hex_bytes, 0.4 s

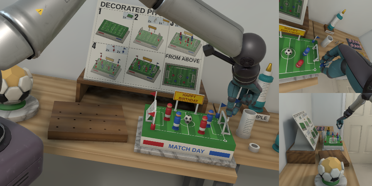R 320 367 800, -3 100 3, 57 0 82, 6, tips 15 35 125, 25 55 126, 6 56 125, -10 41 59, -22 41 54. Camera 540, 6 40 91, 99 -15 0

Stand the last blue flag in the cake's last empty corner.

7BF8149E38137FE835FFF800800800800800800800800800800800800800800800
